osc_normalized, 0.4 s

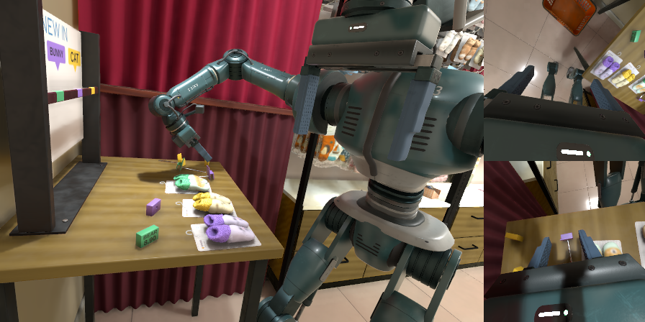R 261 -468 86, -69 17 -70, 24 97 -1, 54. L 416 82 274, 0 0 -100, 0 -100 0, 110. Base. Camera 688 231 304, -62 -74 -26, -78 61 14

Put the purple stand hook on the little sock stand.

[-0.093, 0.021, -0.258, 0.006, 0.009, -0.023, 0.62, 0.000, 0.000, 0.000, 0.000, 0.000, 0.000, -1.00, 0.000, 0.000, 0.000]
